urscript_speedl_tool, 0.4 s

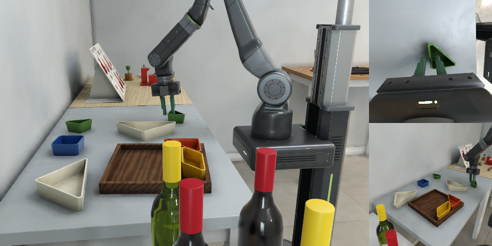R -62 374 1362, 11 99 -2, 98 -11 -17, 24. Base. Camera 416, 0 30 96, 100 0 0

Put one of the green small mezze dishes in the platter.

speedl(in_tool([-0.001, -0.001, 0.009, 0.00, 0.00, 0.00]), a=5)
rq_move(254)
set_base([0.000, 0.000, 0.000])
